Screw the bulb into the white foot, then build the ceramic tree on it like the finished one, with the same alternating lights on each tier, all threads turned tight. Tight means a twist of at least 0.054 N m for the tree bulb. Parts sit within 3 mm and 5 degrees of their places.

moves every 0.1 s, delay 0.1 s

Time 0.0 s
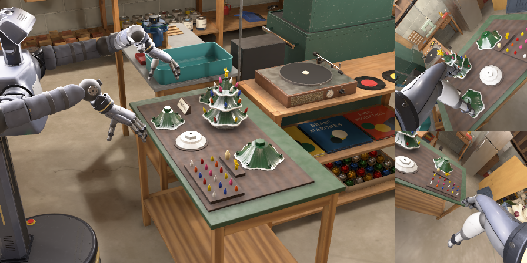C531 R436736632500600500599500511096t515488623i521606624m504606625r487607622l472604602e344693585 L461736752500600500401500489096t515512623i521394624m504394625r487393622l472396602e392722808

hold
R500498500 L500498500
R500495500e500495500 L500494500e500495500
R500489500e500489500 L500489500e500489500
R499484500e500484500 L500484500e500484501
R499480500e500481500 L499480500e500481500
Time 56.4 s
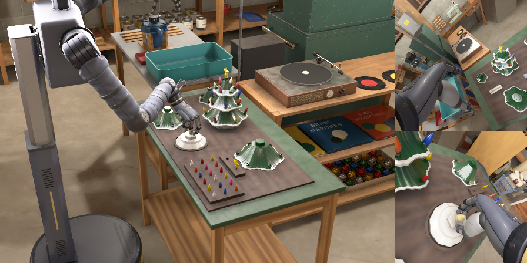C531 R489791735500600500587500450031t512524624i525569625m506570626r490542558l478541552e440742672 L462682816500600500407500464096t515512623i521394624m504394625r487393622l472396602e384674850

Rr500499503l501500503
R501499500500499500500t501500500r500500502l500500503
R501498500500497500500r500500502
R500496500500493500500r500500502l500500502
R500492500500487500500r500500502
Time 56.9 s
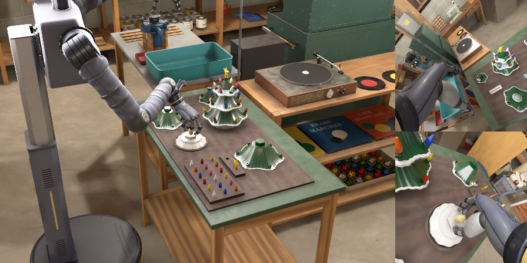C531 R490791735500600500588500452040t514520624i524574625m506574625r490541563l478539558e440742671 L462682816500600500407500464096t515512623i521394624m504394625r487393622l472396602e384674850

R500492500500480500500l501500501
R500496499500471500500r500499501e511492469
R500499499500465500500r500499501e513489463
R500500499500463500500
R499500500501462500500
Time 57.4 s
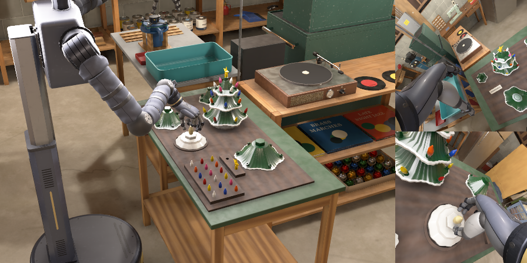C531 R490788735500600499600500494040t514520624i524574625m506574625r490540566l479539559e445738658 L462682816500600500407500464096t515512623i521394624m504394625r487393622l472396602e384674850

R500500500501462500500
R500497500501467500500e515479474
R500493500500474501500
R500490500500480501500
R500491500501483500500
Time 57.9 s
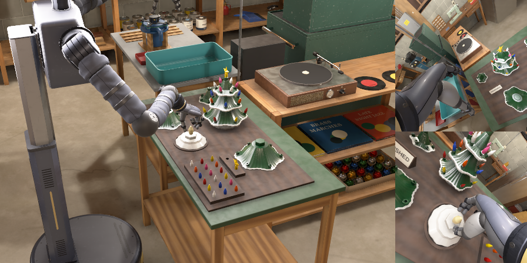C531 R490787735500600499584500554040t514520624i524574625m506574625r490540566l479539559e452729643 L462682816500600500407500464096t515512623i521394624m504394625r487393622l472396602e384674850

R500493500501486500500
R500496500500490500500
R500498500500493500500
hold
hold
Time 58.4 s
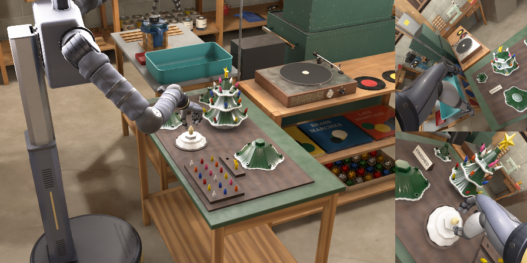C531 R490784735500600500569500573040t514520624i524574625m506574625r490540566l479539559e456724639 L462682816500600500407500464096t515512623i521394624m504394625r487393622l472396602e384674850

hold
R504496498500501500500t501497500i500503500m500503500
R509492496500502500500
R519491492500506500500
R528492488500510500500
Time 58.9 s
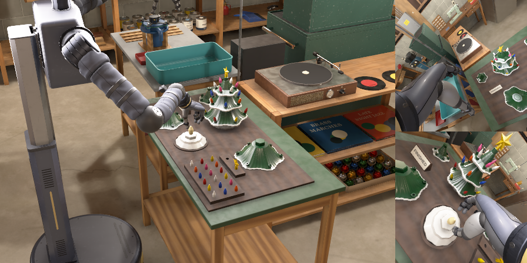C531 R492782734500600500570500571045t515517624i524577625m506577625r490540566l479539559e456723639 L462682816500600500407500464096t515512623i521394624m504394625r487393622l472396602e384674850

R537493484500514500500t500499500
R543493481500516500500
R545492480500518500500e508492504
R546492480500519500500
R546494480500519500500
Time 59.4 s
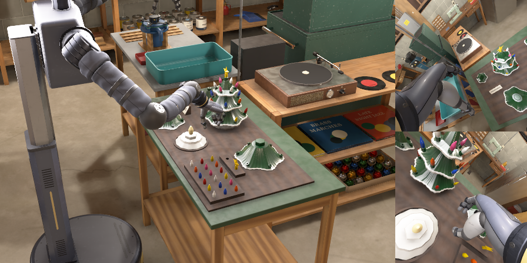C531 R514778725500600500588500548046t515516624i524577625m506577625r490540566l479539559e459720639 L462682816500600500407500464096t515512623i521394624m504394625r487393622l472396602e384674850

R545495480500518500500
R546494480500518499500
R546494480499518499500
R546495480499518500500
R546496480500518500500
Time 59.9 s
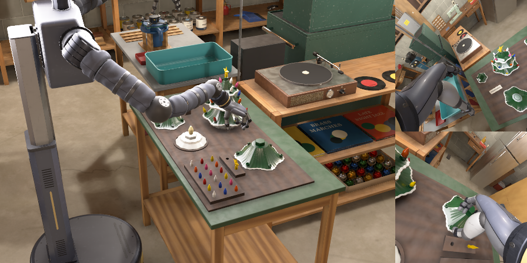C531 R540775714499600500599501515046t515516624i524577625m506577625r490540566l479539559e464717647 L462682816500600500407500464096t515512623i521394624m504394625r487393622l472396602e384674850

R543497481500517499500
R539497483500515499500
R531500487500511499500
R522503491499506499500
R512507495
